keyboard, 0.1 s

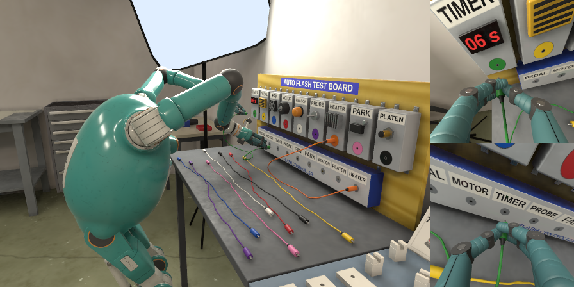R 222 371 1366, 83 52 18, 41 -36 -84, 0, tips 0 -9 144, 12 -1 142, -12 14 147. L 141 248 1601, 76 54 35, 17 35 -92, 0, tips 0 8 145, 12 1 143, -12 -15 147. Base. Camera 462, 0 25 97, 100 2 0

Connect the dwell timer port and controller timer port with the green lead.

R> d6 f2 w2 L> d7 f1 w2
